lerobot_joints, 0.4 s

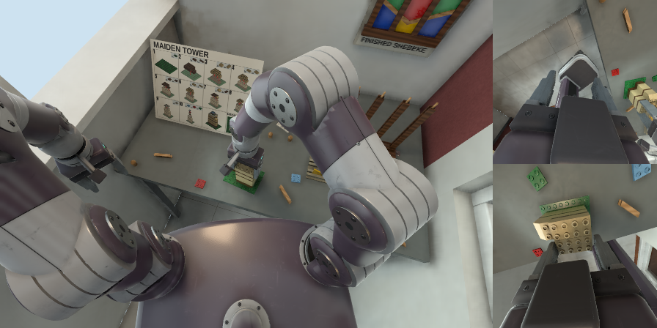R joints -30 11 44 100 0 25 59, 344 -21 116, 0 0 -100, -49 -87 0, 70. L joints 35 -6 29 119 0 39 -1, 283 345 228, 0 0 -100, 57 -82 0, 71. Torso joints 688. Base. Camera 6 -3 784, 47 -3 -88, -6 -100 0
{"right_j1.pos": -30.3, "right_j2.pos": 11.4, "right_j3.pos": 43.5, "right_j4.pos": 99.7, "right_j5.pos": 0.5, "right_j6.pos": 25.3, "right_j7.pos": 59.1, "right_grip.pos": 75, "left_j1.pos": 35.1, "left_j2.pos": -6.1, "left_j3.pos": 28.6, "left_j4.pos": 119.0, "left_j5.pos": 0.2, "left_j6.pos": 38.8, "left_j7.pos": -0.6, "left_grip.pos": 76, "t1.pos": 687.5, "forward.pos": 0.0, "left.pos": 0.0, "turn_left.pos": 0.0}

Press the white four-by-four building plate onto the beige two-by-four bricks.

{"right_j1.pos": -25.8, "right_j2.pos": 9.6, "right_j3.pos": 40.0, "right_j4.pos": 98.9, "right_j5.pos": 0.4, "right_j6.pos": 31.3, "right_j7.pos": 55.7, "right_grip.pos": 80, "left_j1.pos": 35.0, "left_j2.pos": -6.1, "left_j3.pos": 28.6, "left_j4.pos": 118.9, "left_j5.pos": 0.2, "left_j6.pos": 38.7, "left_j7.pos": -0.5, "left_grip.pos": 76, "t1.pos": 687.5, "forward.pos": 0.0, "left.pos": 0.0, "turn_left.pos": 0.0}
